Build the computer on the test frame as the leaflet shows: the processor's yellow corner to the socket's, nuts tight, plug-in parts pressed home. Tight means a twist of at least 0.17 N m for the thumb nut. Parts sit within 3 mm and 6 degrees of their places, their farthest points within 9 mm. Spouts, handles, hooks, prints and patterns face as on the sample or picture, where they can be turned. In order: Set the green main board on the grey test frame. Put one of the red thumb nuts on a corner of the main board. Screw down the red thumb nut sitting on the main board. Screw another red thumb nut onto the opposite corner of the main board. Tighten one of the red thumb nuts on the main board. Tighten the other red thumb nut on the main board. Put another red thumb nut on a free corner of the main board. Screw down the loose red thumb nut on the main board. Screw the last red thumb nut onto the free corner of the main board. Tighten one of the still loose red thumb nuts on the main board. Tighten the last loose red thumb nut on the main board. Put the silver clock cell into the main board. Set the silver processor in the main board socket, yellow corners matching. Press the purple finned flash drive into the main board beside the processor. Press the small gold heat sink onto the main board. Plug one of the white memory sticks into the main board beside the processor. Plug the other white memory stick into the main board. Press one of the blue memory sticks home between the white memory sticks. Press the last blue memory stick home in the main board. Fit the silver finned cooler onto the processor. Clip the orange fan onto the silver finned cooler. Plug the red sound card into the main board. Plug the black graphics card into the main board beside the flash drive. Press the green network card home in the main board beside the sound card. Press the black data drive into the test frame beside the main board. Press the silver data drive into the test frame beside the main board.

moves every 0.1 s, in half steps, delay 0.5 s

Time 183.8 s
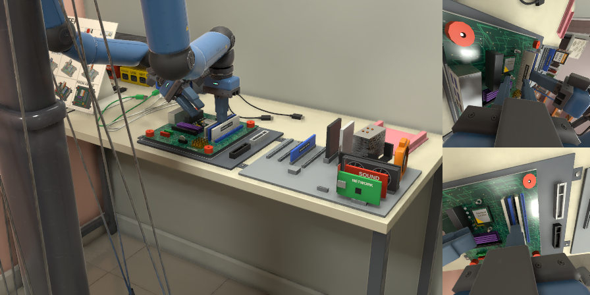C524 R498649632500600500582501443000e472581556 L481647647564562455551422464026e392580620

R580486445
R597498436
R604502435
R605504434
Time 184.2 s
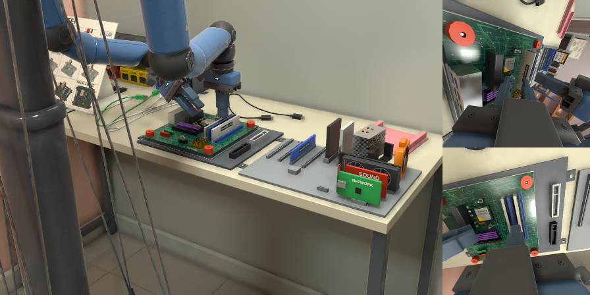C524 R501644630500600500582501443000e472581555 L481647647564562455551422464026e392580620

R605504434
R604502435499498497500
R595504439
R582510446
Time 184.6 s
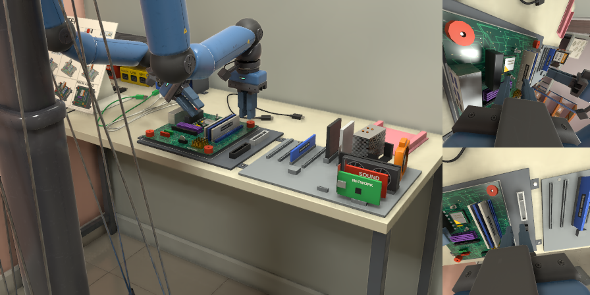C524 R521642616499600501582501443015e474581552 L481647647564562455551422464026e392580620

R556524463
R531534483
R513526494
R503512499498500499500
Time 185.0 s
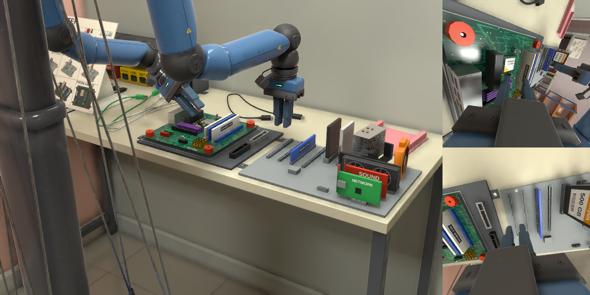C524 R544643602499600501582501443015e480581554 L481647647564562455551422464026e392580620

R497504501
R498502499
hold
R500500500
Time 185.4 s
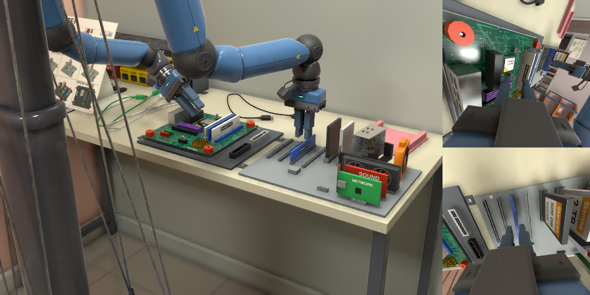C524 R552649597499600501582501443015e485580555 L481647647564562455551422464026e392580620

hold
hold
R499508502
R499514502501502498500
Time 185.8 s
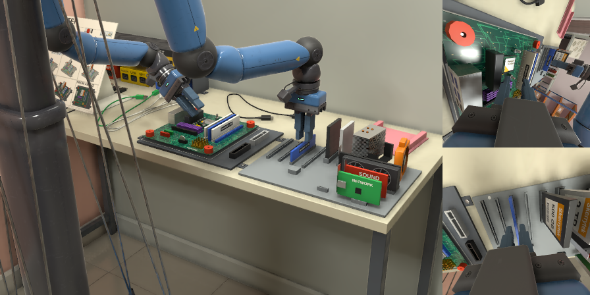C524 R552649597500600500582500443015e485580555 L481647647564562455551422464026e392580620

R500514500
R498512499
hold
R500502500
hold
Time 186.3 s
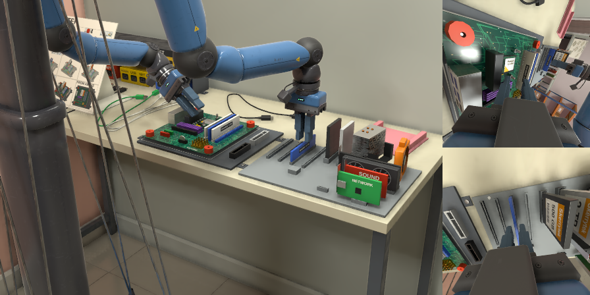C524 R552651597500600500582500443015e485580555 L481647647564562455551422464026e392580620

hold
R500498500500500500485
hold
hold
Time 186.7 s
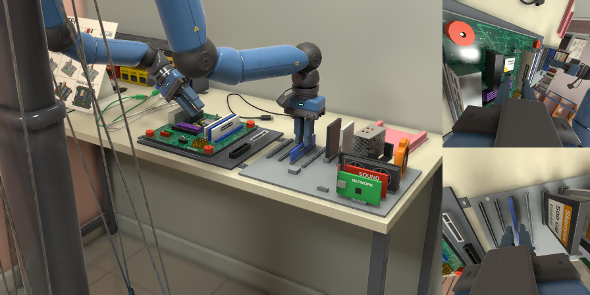C524 R552653597500600500582500443015e485580555 L481647647564562455551422464026e392580620

hold
hold
hold
R500498500
R498488499
